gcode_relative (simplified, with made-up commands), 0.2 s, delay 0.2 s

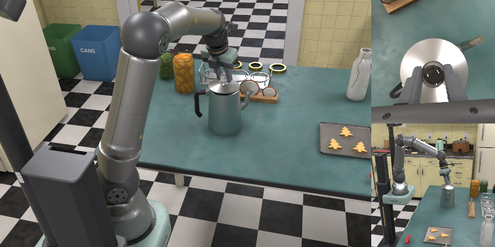R 527 -183 207, 28 -10 -96, -35 -94 0, 29. Camera -534 -394 820, 76 26 -59, 27 -96 -7

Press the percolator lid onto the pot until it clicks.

G91 G1 X1.1 Y-0.5 Z-0.8 A-0.6 B-0.8 C0.0 S0.7
